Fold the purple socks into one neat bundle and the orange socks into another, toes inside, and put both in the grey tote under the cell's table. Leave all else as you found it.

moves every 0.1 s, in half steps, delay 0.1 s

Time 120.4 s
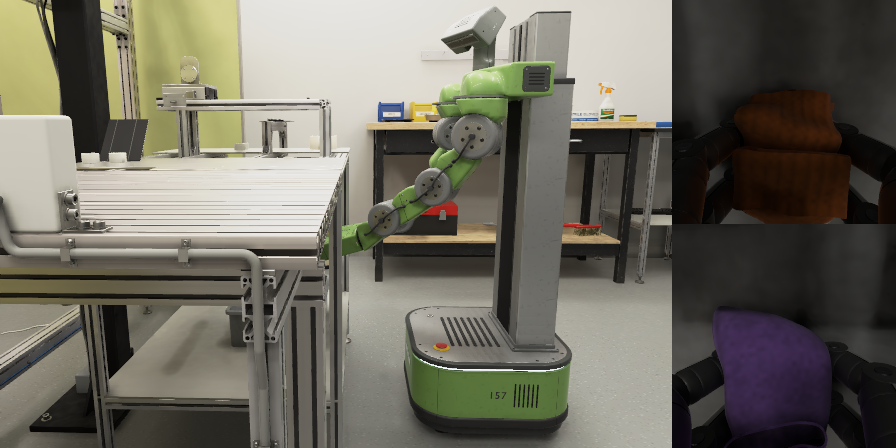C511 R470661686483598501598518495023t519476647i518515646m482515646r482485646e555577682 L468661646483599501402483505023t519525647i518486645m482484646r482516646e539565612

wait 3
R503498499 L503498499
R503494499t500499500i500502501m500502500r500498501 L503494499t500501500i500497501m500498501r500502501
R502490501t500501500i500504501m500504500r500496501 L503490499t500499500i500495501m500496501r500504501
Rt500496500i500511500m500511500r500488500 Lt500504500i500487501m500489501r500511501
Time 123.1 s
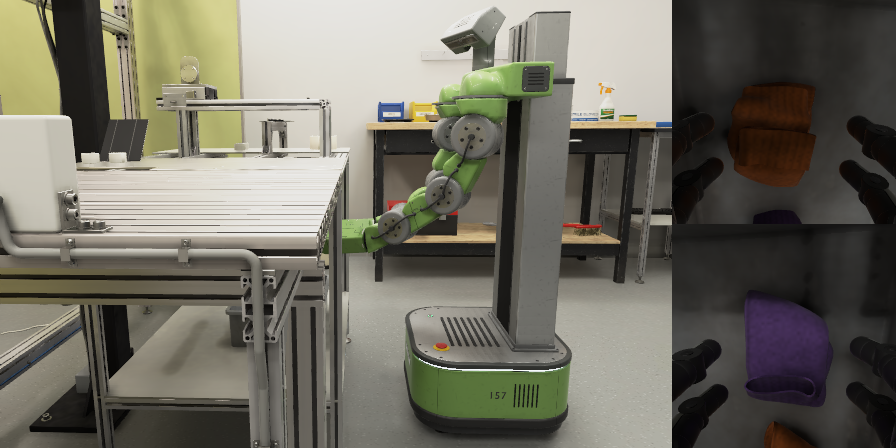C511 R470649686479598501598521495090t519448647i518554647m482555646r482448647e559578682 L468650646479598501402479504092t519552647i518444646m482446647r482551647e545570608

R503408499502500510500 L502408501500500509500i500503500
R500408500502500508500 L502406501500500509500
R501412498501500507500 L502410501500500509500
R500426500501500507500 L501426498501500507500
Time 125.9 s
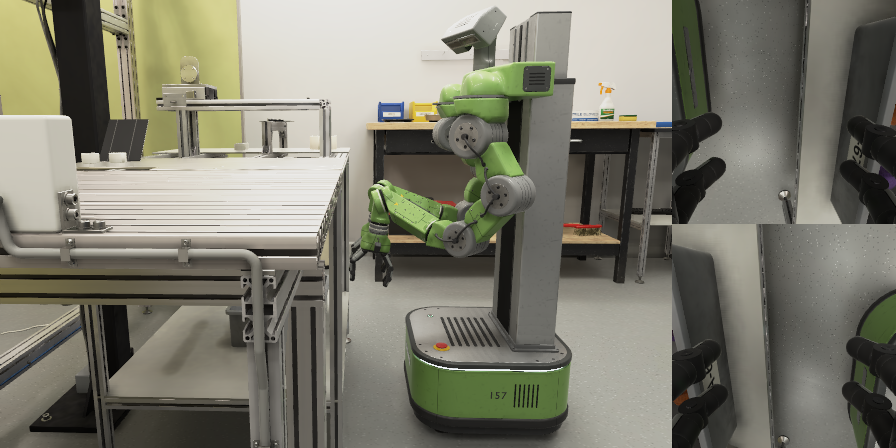C511 R529619682483598501598518495088t519448647i518552647m482552647r482448647e614576680 L526619643482598501402482505088t519552647i518448647m482448647r482551647e588574586

hold
hold
hold
hold
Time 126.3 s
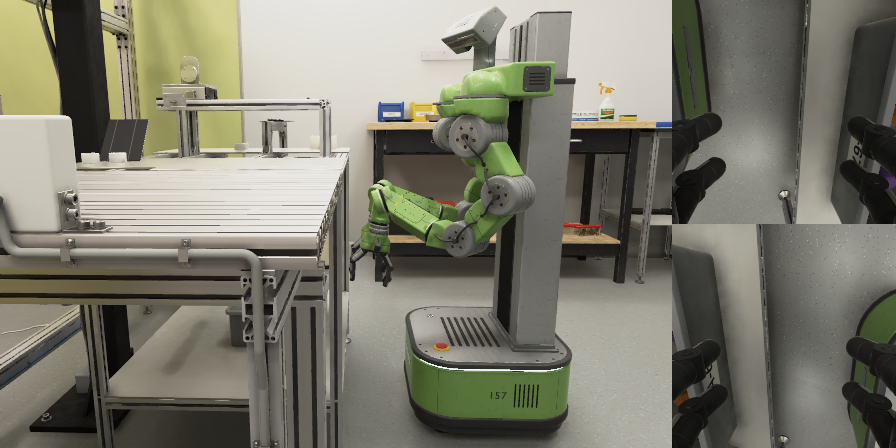C511 R529619682483598501598517495088t519448647i518552647m482552647r482448647e614576680 L526619643482598501402482505088t519552647i518448647m482448647r482551647e588574586

hold
hold
hold
hold
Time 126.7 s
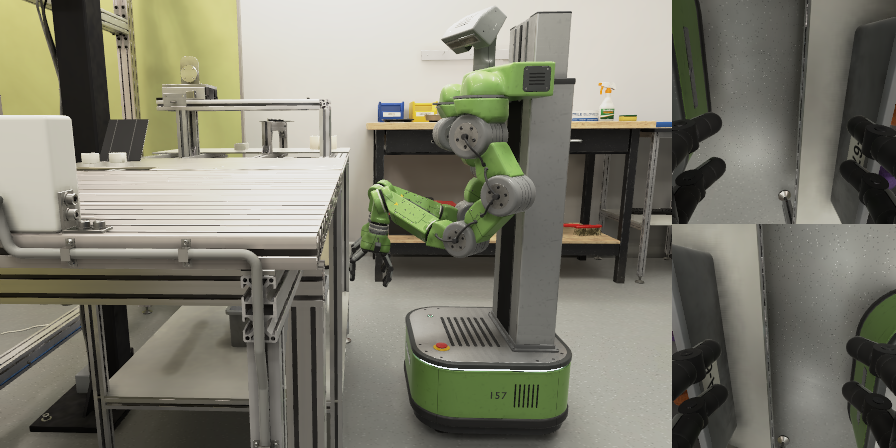C511 R529619682483598501598517495088t519448647i518552647m482552647r482448647e614576680 L526619643482598501402482505088t519552647i518448647m482448647r482551647e588574586

done
